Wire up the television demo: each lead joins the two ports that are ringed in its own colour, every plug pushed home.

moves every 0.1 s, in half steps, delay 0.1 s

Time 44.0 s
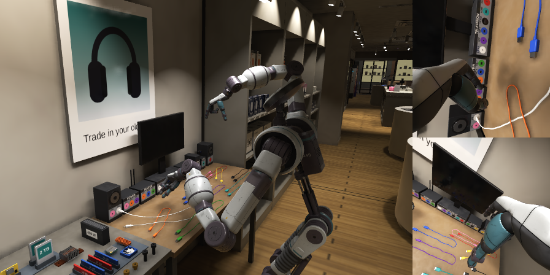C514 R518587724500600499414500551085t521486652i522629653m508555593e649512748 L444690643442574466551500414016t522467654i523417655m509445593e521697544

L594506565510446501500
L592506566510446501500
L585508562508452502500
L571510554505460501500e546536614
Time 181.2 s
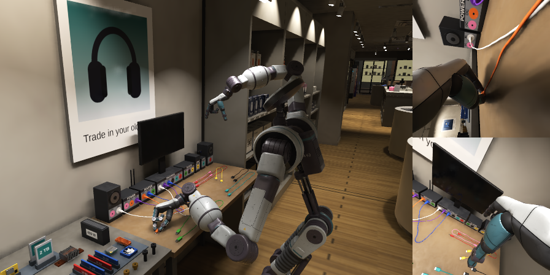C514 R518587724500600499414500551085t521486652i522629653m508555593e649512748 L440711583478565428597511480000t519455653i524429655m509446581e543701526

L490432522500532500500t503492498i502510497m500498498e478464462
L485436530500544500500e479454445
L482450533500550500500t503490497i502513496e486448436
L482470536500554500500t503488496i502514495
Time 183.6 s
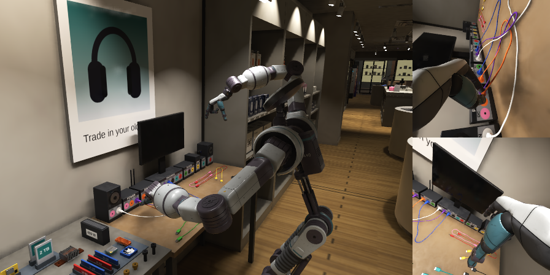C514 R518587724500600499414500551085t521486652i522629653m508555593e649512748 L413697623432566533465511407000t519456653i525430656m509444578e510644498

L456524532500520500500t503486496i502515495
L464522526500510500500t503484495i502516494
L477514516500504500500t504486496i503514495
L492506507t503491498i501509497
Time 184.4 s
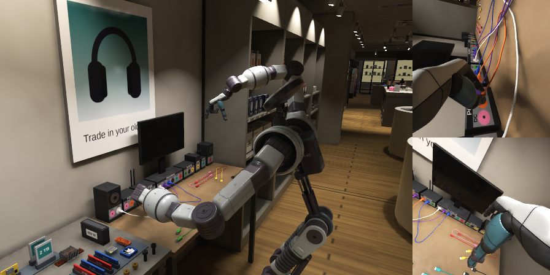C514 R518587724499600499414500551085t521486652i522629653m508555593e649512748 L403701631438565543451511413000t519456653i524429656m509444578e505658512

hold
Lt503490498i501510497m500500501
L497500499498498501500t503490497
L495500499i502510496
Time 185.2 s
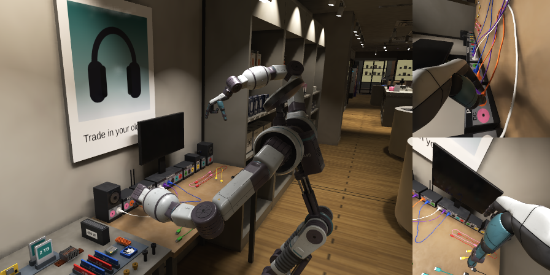C514 R518587724500600499414500551085t521486652i522629653m508555593e649512748 L402702630437565542453510413000t519456653i525429655m509444579e504658513

L498500501
L496500498
L497500499
L498500504
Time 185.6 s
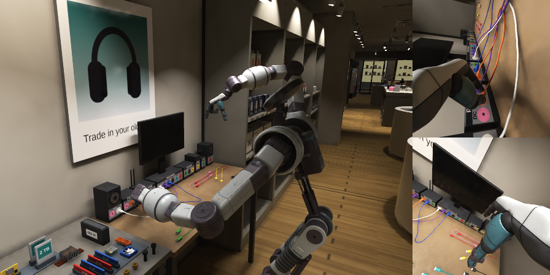C514 R518587724500600499414500551085t521486652i522629653m508555593e649512748 L401702630437565541453510412000t519456653i525429655m509444579e504658513

L498500504
L497500499
L497500499
L497500502
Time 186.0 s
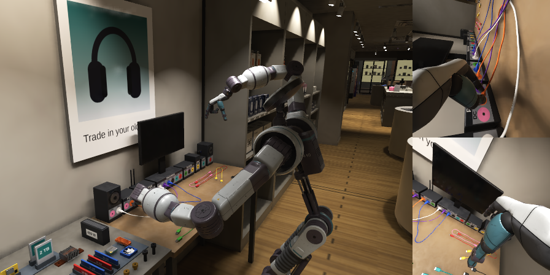C514 R518587724500600499414500551085t521486652i522629653m508555593e649512748 L400702631437565541453510412000t519456653i525429655m509444579e504658514

hold
L496500500
Lt502488497i501512497
L496500505t502489497i501511497
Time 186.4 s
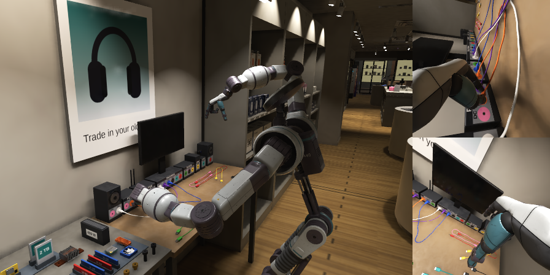C514 R518587724499600499414500551085t521486652i522629653m508555593e649512748 L400702631437565541453510412000t519456653i525430655m509444579e503659514

L495500503t503487496i502513496
L493502500t503485495i503515494
L492502502t503482495i503517494
L492502507t503481494i503518493
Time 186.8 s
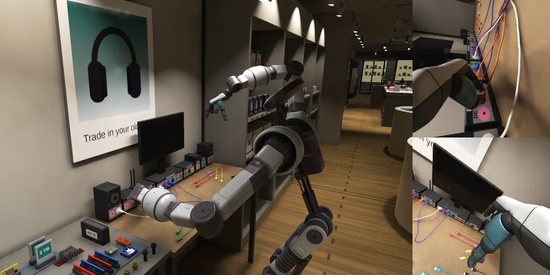C514 R518587724499600499414500551085t521486652i522629653m508555593e649512748 L400702631437565541453510412000t519456653i525430655m509444579e503659515

L491500508500502500500t503479493i503520493
L490502506i503520492
L498502501500500500500
L501502502
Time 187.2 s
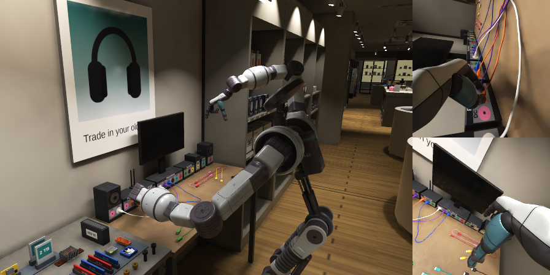C514 R518587724499600499414500551085t521486652i522629653m508555593e649512748 L399701631437566542452510413000t519455653i526430655m509444579e503659516

hold
hold
hold
hold
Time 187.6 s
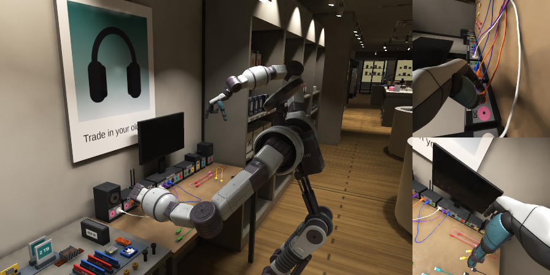C514 R518587724500600499414500551085t521486652i522629653m508555593e649512748 L399702631437565542453510412000t519455653i526430655m509444579e503659515

hold
Lt505477492i502522491
L497502506t506471488i503528487
L494502510t506470488i503529487
L490502511
L487502510502502499500i504530486
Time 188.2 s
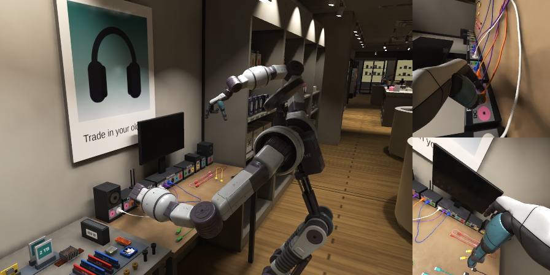C514 R518587723499600499414500551085t521486652i522629653m508555593e649512748 L399702632437566541453510412000t519455653i526430655m509444579e503659516

L484504512502504499500
L482506513500504500500
L480506514501504502500
L481504511501504502500
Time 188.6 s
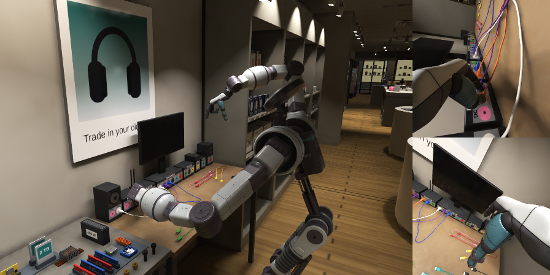C514 R518587723499600499414500551085t521486652i522629653m508555593e649512748 L398702632438566543451511413000t520455653i525430655m509444579e502660518

L497502502500500500500
L499504503500500500500
hold
hold
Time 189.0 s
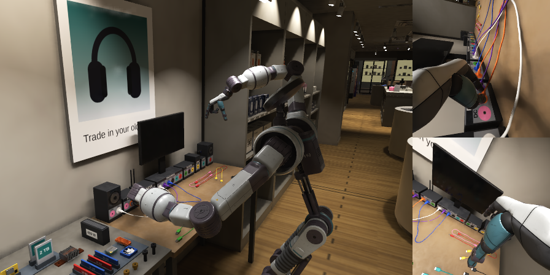C514 R518587724499600499414500551085t521486652i522629653m508555593e649512748 L398702632438566544450511414000t519455653i525430655m509444579e502660518

hold
hold
hold
L500504504500498500500
L505502504500496500500
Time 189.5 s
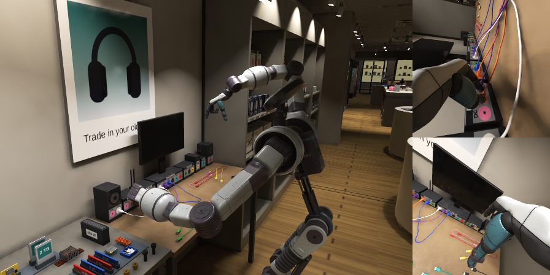C514 R518587724499600499414500551085t521486652i522629653m508555593e649512748 L398702632438565544450511414000t519455653i525430655m509444579e502660518

L505502504
hold
hold
hold
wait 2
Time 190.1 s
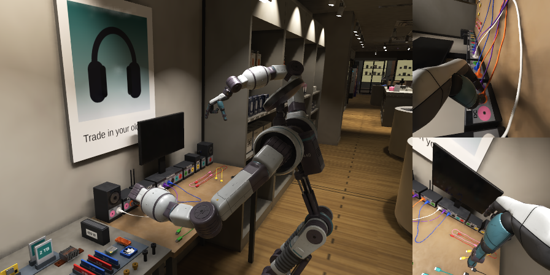C514 R518587724500600499414500551085t521486652i522629653m508555593e649512748 L398702632437565542452511413000t518455653i525430655m509444579e502660517

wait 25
Lt508470488
hold
hold
L504502502
hold
hold
R502500503498502501500
R505502509492506502500
R507504517487510505500e520508507
R509506523483512507500e527508507
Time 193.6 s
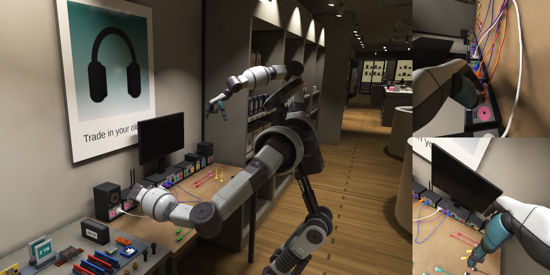C514 R518587724499600497415500553085t521486652i522629653m508555593e650513749 L398702632437565542452511413000t518455653i525430655m509444579e503660517

R513506527480516509500e534514510
R515506530474522511500e541520515
R518508536468526512500e548526518
R519508540462528515500e553532520 L504500502500500500500
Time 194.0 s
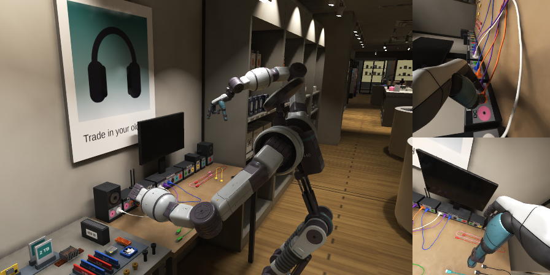C514 R520588730489597480423505564085t521486652i522629653m508555593e660517752 L398702632437565542452511413000t518455653i525430655m509444579e503660517

R518512543459530517500e557536522
R521512543453534518500e561542525
R522512545448536519500e564548525
R521516548444538519500e564556525 L504502502
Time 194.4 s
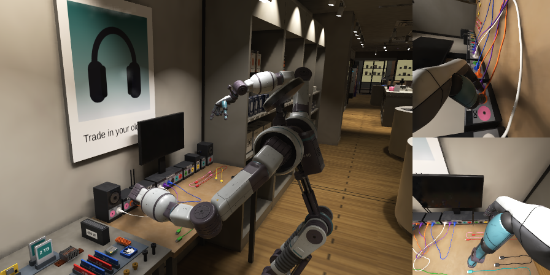C514 R523590737472586457437517575085t521486652i522629653m508555593e669524756 L398702632437565542453511413000t519455653i525430655m509444579e503660517

R520518551440540521500e565564527
R519520552436542521500e565570527
R519522552432542522500e562576526
R518528550427542522500e555582526
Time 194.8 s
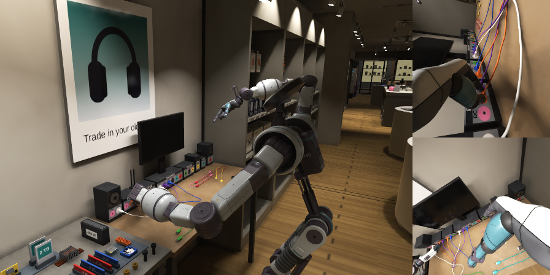C514 R526592747445555437455544578085t521486652i522629653m508555593e683537762 L398702632437565542453511413000t519455653i525430655m509444579e503660517

R515530549424542521500
R509536548422540518500
R508544546420540517500
R504552542417538516500
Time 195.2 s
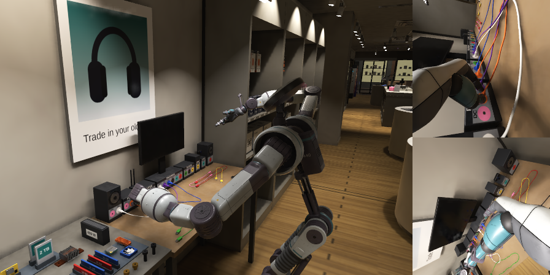C514 R528596758420508440467577555085t521486652i522629653m508554593e694557768 L398702632437565542453511413000t519455653i525430655m509444579e503660517

R501558534417536516500e520602526
R498566529418534514500e510604524
R494572522417530509500e501598522
R489578513418528506500e492592521
